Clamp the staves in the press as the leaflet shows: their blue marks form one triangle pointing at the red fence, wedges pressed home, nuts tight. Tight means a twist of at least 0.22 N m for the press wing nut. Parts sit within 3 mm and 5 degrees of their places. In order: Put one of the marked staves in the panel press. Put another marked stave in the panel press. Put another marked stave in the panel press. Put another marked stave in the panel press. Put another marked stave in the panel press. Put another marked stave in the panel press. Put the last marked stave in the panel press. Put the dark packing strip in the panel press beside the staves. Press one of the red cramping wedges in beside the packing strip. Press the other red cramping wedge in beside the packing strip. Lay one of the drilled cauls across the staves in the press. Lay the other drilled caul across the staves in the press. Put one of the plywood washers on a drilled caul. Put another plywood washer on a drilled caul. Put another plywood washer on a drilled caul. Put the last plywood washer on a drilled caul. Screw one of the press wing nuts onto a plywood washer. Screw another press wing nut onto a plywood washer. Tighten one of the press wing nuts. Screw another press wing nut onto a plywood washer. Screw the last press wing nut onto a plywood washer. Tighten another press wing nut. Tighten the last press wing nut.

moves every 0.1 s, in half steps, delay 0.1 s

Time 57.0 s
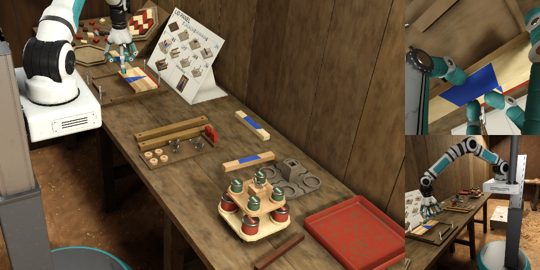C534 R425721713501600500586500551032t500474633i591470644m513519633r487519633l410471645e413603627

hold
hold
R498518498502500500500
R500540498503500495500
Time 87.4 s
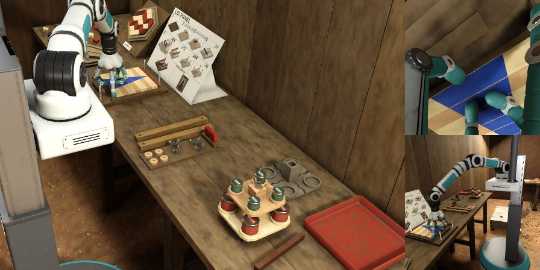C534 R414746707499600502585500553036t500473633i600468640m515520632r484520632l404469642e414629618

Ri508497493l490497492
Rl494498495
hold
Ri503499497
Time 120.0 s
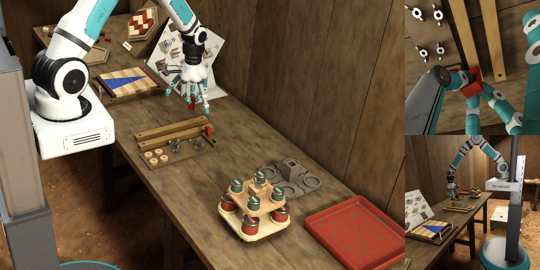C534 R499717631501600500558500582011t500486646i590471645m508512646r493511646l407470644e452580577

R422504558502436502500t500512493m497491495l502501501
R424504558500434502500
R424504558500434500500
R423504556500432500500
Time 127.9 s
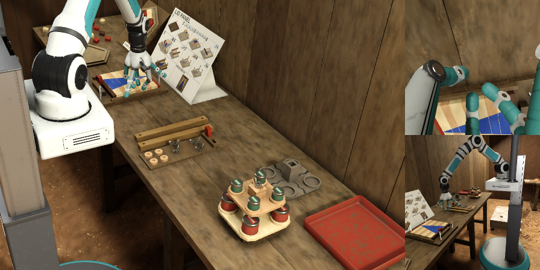C534 R451726668500600499423501564026t500479647i613463629m512517647r487517646l388464630e432591599

R573504437500576500500
R573502437500576500500
R573502437500574498500
R576502438500574498500
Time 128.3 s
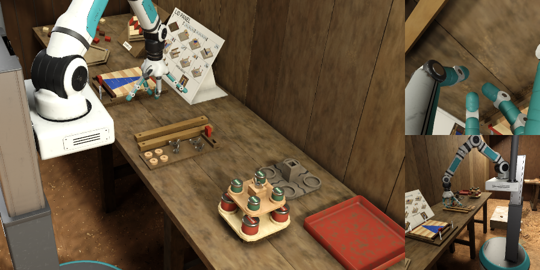C534 R467728655499600499470501595026t500479647i613463629m512517647r487517646l388464630e440588593

R575502436500574500500
R577502436502572500500
R579504436502570498500
R581504433500568498500
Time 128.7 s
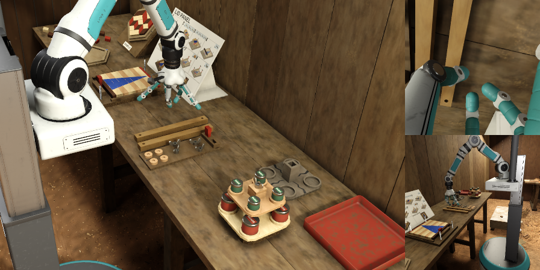C534 R486729640499600500530500595026t500479647i613463629m512517647r487517646l388464630e451587585

R580504431500566498500
R582504431500562498500
R584502430500556500500
R581502433500548500500
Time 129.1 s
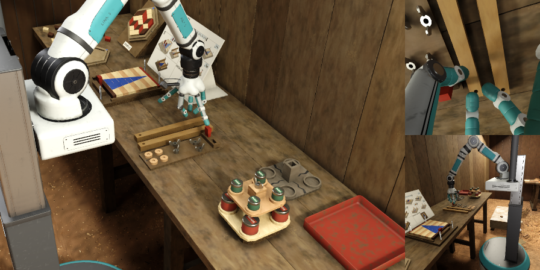C534 R501730628500600500567500574026t500479647i613463629m512517647r487517646l388464630e458587580

R565502445500536498500
R545500461500522498500
R522500479500510498500
hold
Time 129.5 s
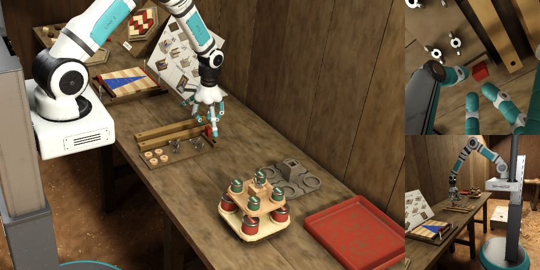C534 R516730616500600500585500552026t500479647i613463629m512517647r487517646l388464630e466589575

hold
R498496498500500500500
R500500498
R502512508
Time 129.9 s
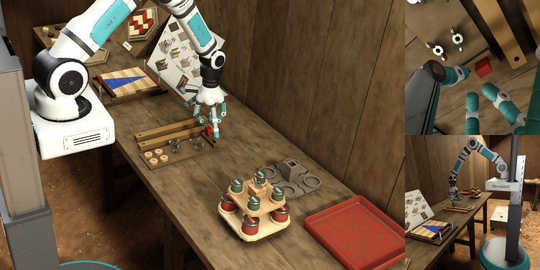C534 R517730616501600500586499551026t500479647i613463629m512517647r487517646l388464630e466589574

R502526518
R502536520
R501540516500500500500
R502534508
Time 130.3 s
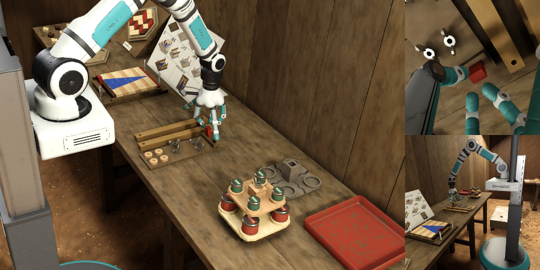C534 R517736619500600500586500551026t500479647i613463629m512517647r487517646l388464630e468593577

R500524502
R498512498
hold
R500498498
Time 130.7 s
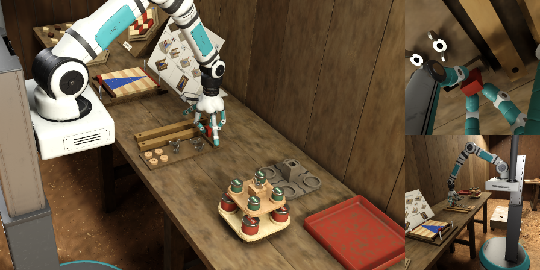C534 R517742621500600500586500551026t500479647i613463629m512517647r487517646l388464630e470598580

hold
Rt500502500m499498500r501499500l499500499
Rt500505500m497496500r503496500
Rt500505500m497495500
Rt500505500m497495500r503496500
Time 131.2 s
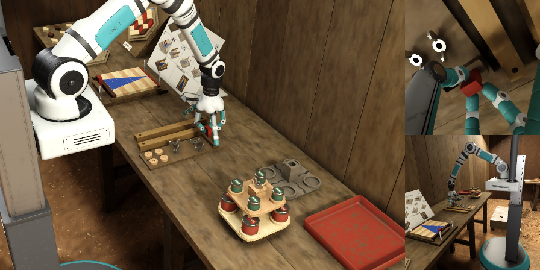C534 R517742621500600500586500551023t500481647i613463629m511516647r488516647l389464631e470598580

Rt500505500m496495500r503496500l498499498
Rt500501500m496495499r503496500
Rt500502499m498498498r501499499
Rt500507496i498501501m497495496r503496497l500500499
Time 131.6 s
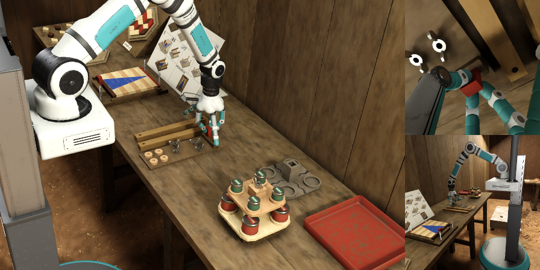C534 R517742621500600500586500551014t500485648i613463629m508512648r491512647l389464631e470598580

Rt500513493i495502504m495492494r504493495l503501503
Rt500515491i493502507m494490493r506491494l506502505
R498494498t500513492i493502505m495489494r505491494l507502505
R494474501i495501504l506502505
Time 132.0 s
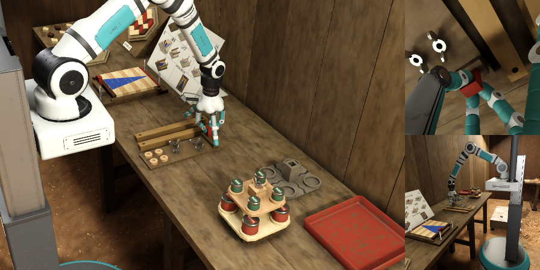C534 R517742620500600500586500551012t500486646i607466635m507511646r492512646l392465634e470598580

R485452507500498500500i494502504l506502504
R462436524500484500500t500513493i494502504l506502504
R437436541500468500500i497501502
R421448552500452500500r504491495l506502503
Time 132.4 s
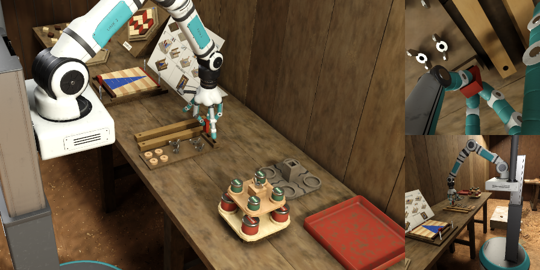C534 R514733623501600500584500555011t500486646i598468641m507511647r492511646l400468640e465592579

R415464555500442500500l506502503
R415476555500436502500m496489494l506502503
R417484555500432502500l506502503
R419488555500430500500
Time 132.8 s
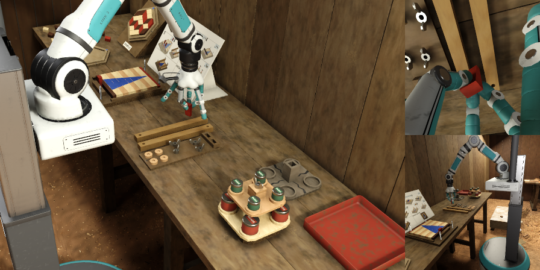C534 R496725635501600500555500584011t500486646i596469642m507511647r492511646l407470643e454585582

R421492552500428500500
R422496550500426502500
R424498550500424502500
R424498550500424500500r503490495
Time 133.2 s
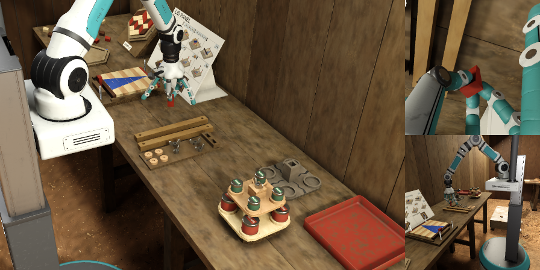C534 R479724647501600500504500600011t500486646i597469642m507511647r492511646l411471645e445585587

R424498550500422500500
R426498549500422502500
R426498547502422502500
R426498547502422500500m497488494
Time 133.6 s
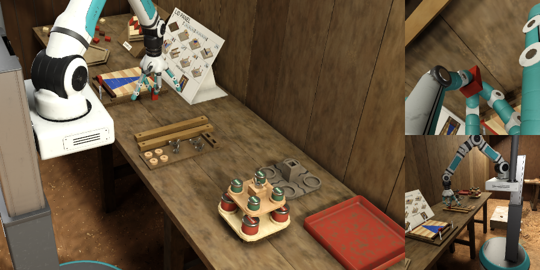C534 R462724658500600499448501585011t500486647i597469642m507511646r492511646l411471645e437587593

R424498550500424500500
R423498552500424500500
R422498550500424502500
R422498550500426502500
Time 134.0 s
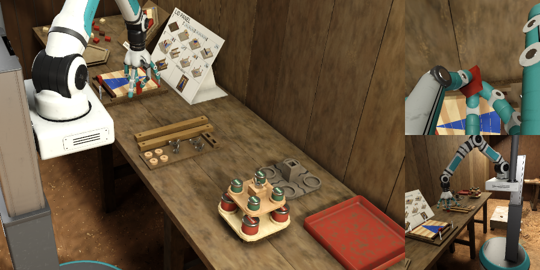C534 R446724670501600500410501543011t500486647i597468642m508511646r492511646l411471645e429590598

R421498552500428500500
R417500555502430500500
R413498556502434502500
R413498556500440502500t500514492m498488494r502491495
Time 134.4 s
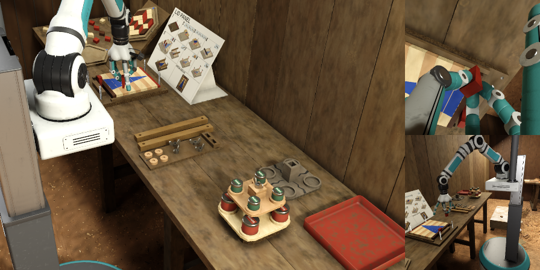C534 R429724682501600500400501490011t500486647i597468642m508511646r492511646l411471645e421595604

R419498553500448500500
R433498542502462500500
R453498530502476500500
R476498513
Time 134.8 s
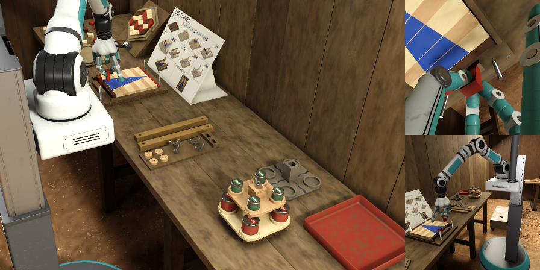C534 R412724693501600500412500453011t500486647i597468642m508510646r492511646l411471645e412603609

R492498502500498502500
hold
hold
R502516498501502496500r501490496
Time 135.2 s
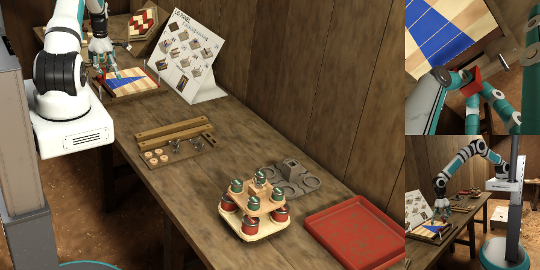C534 R409724695500600500414500449011t500486647i597468642m508510646r492511646l411471645e411605610

R500532498503502493500
R499542496503502493500
R499540496501502496500
R499532496
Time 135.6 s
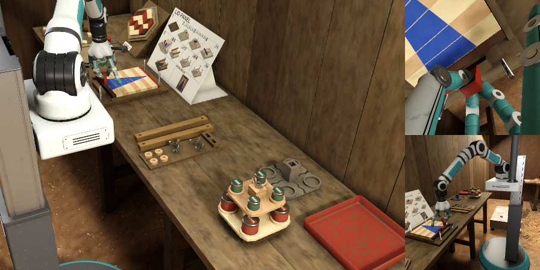C534 R409730695504600501413504450011t500486647i597468642m508510646r492511646l411471645e410608611

R499522496
R500510498502500500500
hold
hold
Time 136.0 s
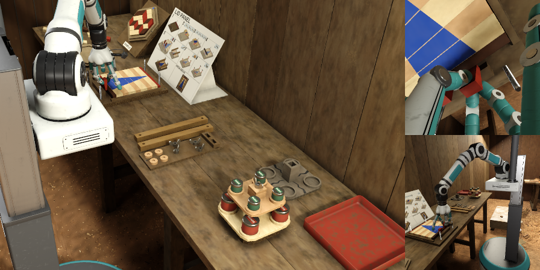C534 R409736695504600501413504451011t500486647i597468642m508510646r492511646l411471645e410611613

R499498496
Rt500518488m497486492r502488493l499500500
R499502496t500526481i504499497m492479486r508481487l498499499
R500506498t500531476i503499498m489476482r510478483
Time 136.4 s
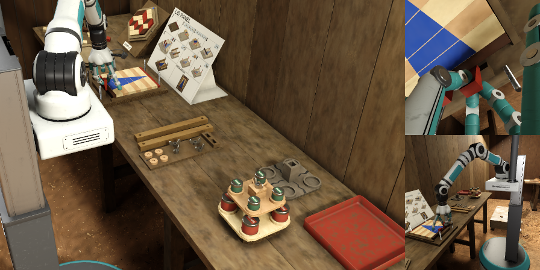C534 R409736695505600501413505451011t500486647i597468642m508510646r492511646l411471645e410611613

R500510498l501500500
R500510498
R500510498
R500508498
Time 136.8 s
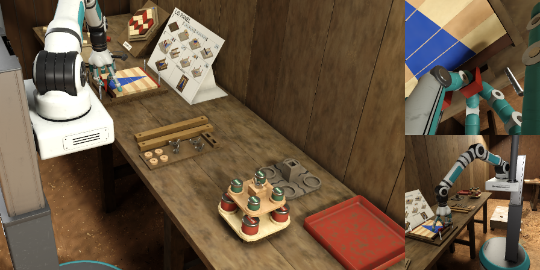C534 R409738695505600501413505451010t500486646i599468640m507510646r493510645l410471645e410613613

R500508498
R500510498
R502512498
R502516498
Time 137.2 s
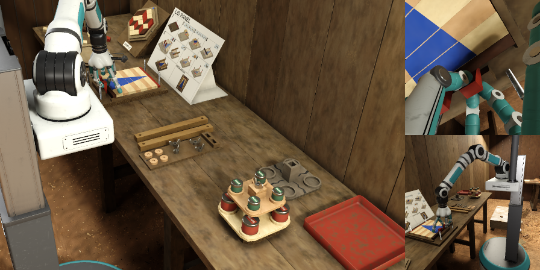C534 R409740695504600502413505451009t500486646i600468640m507510646r493510645l411471645e410614614

Rm491476483r508478485
hold
hold
R501516494
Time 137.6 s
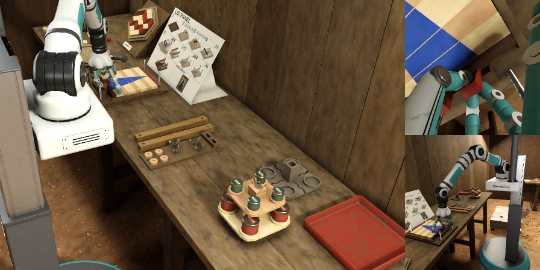C534 R409740696505600502413505451009t500486646i600468640m507509645r493510645l411471645e410615614

R501518494
R501520496t500529478m485479482r514480483
R502520498
hold
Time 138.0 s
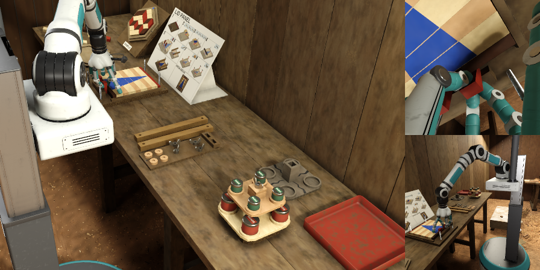C534 R409740695505600502413505451009t500487646i600468640m507510645r494510645l411471645e409615614

hold
R501512496t500522485m489483487r510484488
R501504496t500508496m496494497r503494497
R501500496t500499500m500499500r500499500
R501498496m501500500r500500499
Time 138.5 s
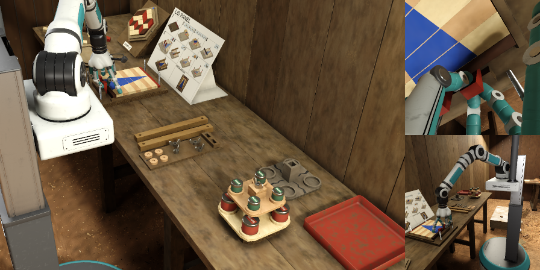C534 R409740695505600502413505451010t500487645i600468640m506511646r494511645l411471645e410615614

Rt500500499m500500499r500500499
R502498498t500500499m500500499r500500499
Rt500498499m501502499r499502499
Rt500494500i504499497m505505499r496504500l492498496
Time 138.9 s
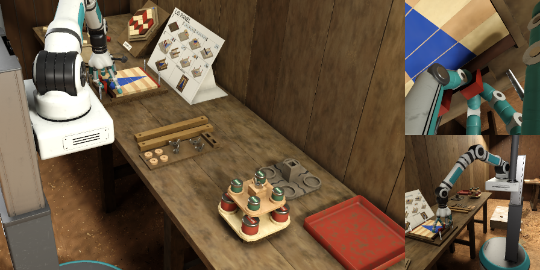C534 R409740695505600501413505451014t500485646i600468640m507513646r493513645l411471645e410614614

Rt500494501i506498496m506505500r494505501l487496492
Rt500496501l487496492
R500494498t500497501i509497493m503503501r496503502l488496492
R500474498t500494501m503504501r496504501l491497494
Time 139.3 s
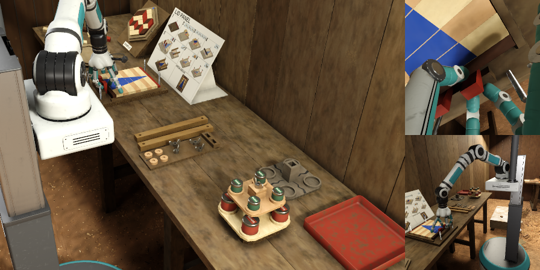C534 R409740695505600501413505451027t500479646i604466637m513518646r488518646l399467638e410614614

R503448495500502500500t500493501i507498494m504505501r496505501l493498495
R521428484500508500500t500495500l493498495
R541426470500518500500i503499497
R558452462500544500500
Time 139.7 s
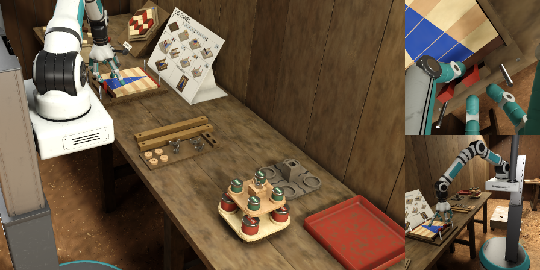C534 R412729693505600501411505454039t500472647i612464630m516522647r484522647l389464631e411607611

R565486459498570500500
R564506461498586500500i502499498
R560508464500590500500
R556506465500592502500
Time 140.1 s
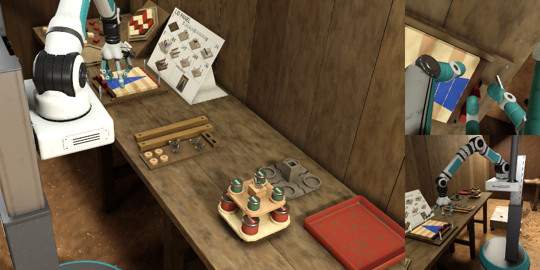C534 R425726685504600499400504506041t500472647i611464631m517523647r483523647l388464630e417599607

R553506467500592502500i501500499
R549508468500594500500
R547506468500596500500
R547504468502596500500
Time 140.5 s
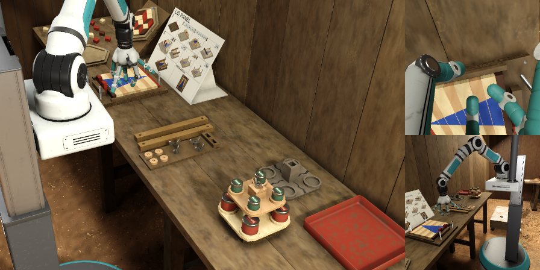C534 R437728679502600497427503569041t500472647i612464630m517523647r483523647l388464630e424598605

R547506470502596500500
R545506471500596500500i502499498
R543506471500596500500
R543504471502596500500
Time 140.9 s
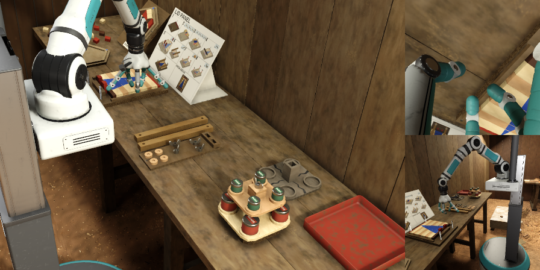C534 R447730673499600497490503600041t500472647i612464630m517523647r483523647l388464630e430596603

R543504469502596500500
R545504471500596500500
R543506471500598500500
R543506471500598498500
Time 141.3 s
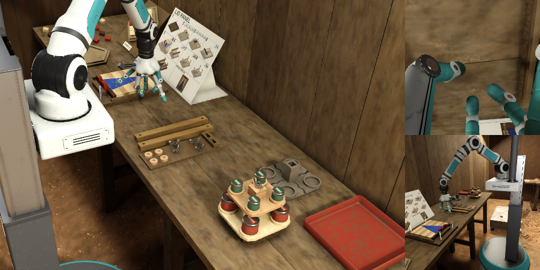C534 R456731667498600499559502581041t500472647i613463629m517523647r483523647l388464630e435595600

R545504471500596498500
R547504468500596498500
R547506468502596498500
R549506468502594498500
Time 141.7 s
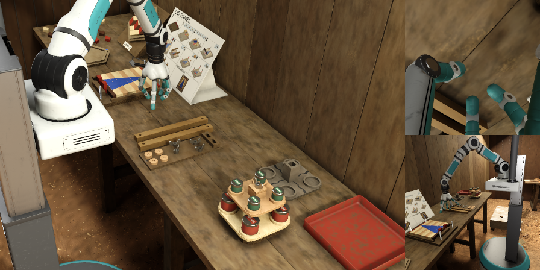C534 R466733661499600500598501522041t500472647i613463629m517523647r483523647l388464630e440594598

R549506468500592500500
R552506465500592500500
R556508465500592498500
R558508462500586498500
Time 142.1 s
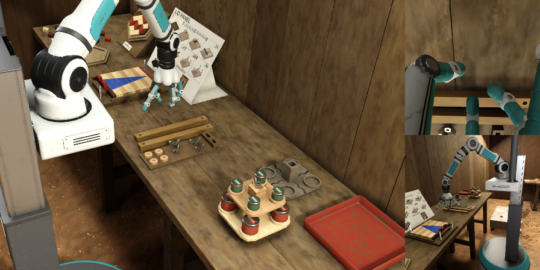C534 R478735654499600501589501454041t500472647i613463629m517523647r483523647l388464630e446594595

R556508465500576500500
R547506468500558500500
R534504477500538500500
R518500486500518498500
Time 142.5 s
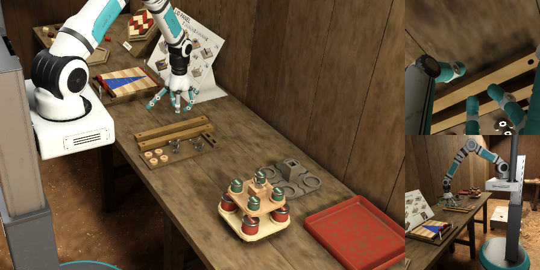C534 R489737648500600501555501417041t500472647i613463629m517523647r483523647l388464630e453595593

R505498493500506498500
hold
R498498498
hold
hold
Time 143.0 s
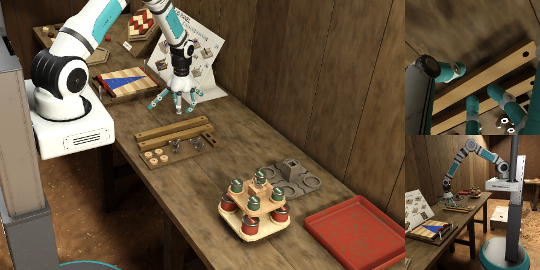C534 R490737647500600500551500414041t500472647i613463629m517523647r483523647l388464630e454596592

R493506483
R483516467
R477524454
R473530446
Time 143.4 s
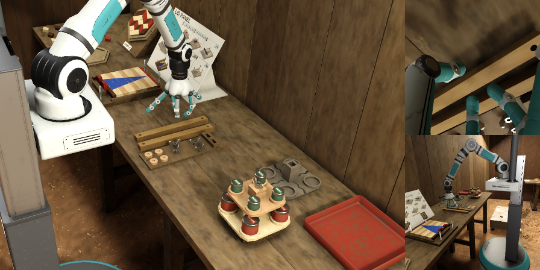C534 R488740643500600500551500414041t500472647i613463629m517523647r483523647l388464630e454595592

R476538452
R483540465
R490536480
R494526491
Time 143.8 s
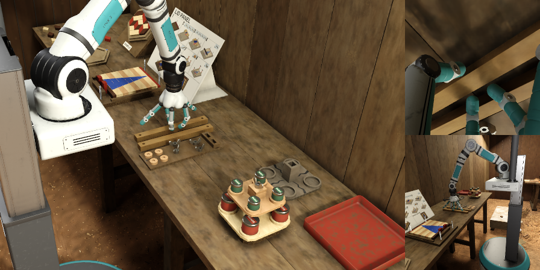C534 R484749634500600500551500414041t500472647i613463629m517523647r483523647l388464630e455597592

R497512496
hold
hold
Rt500502500m498498500r501498500
Rt500505500m496495500r503495500
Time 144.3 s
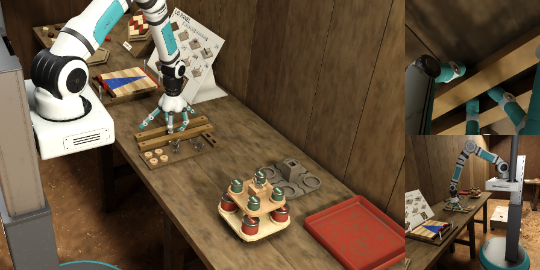C534 R483751634500600500551500414041t500472647i613463629m517523647r483523647l388464630e456598593

hold
Rt500505500m496495500r504495500
Rt500505500m496495499r504495499
Rt500500499m499499500r502497500
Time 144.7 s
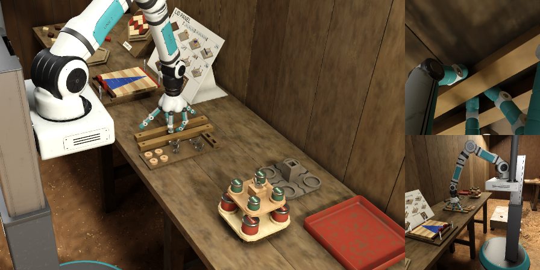C534 R483751634500600500551500414030t500477647i613463629m513519647r486519647l388464630e456598593

Rt500509496i498501501m495493496r505493496l502500501
Rt500517490i496502504m491486491r509487491l505501504
R500496500t500524485i493502506m488482487r512483487l506502505
R496480509t500523486i493502506m490483489r510483489l506502505
R490460522i493502505r508483490l506502505
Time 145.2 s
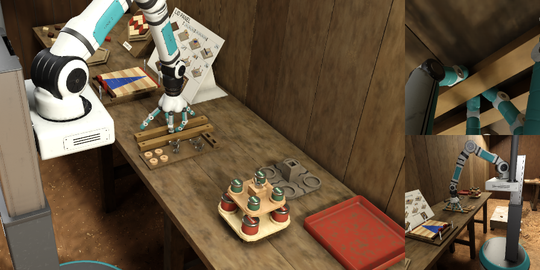C534 R483750634500600500551500414024t500479646i607465634m510517646r490517645l392465634e455597593

R482436542i494502505m492482490l506502505
R475418560r507483490l506502504
R471410571i495502503l506502504
R468408576i497501502m493482489r506482490l506502504
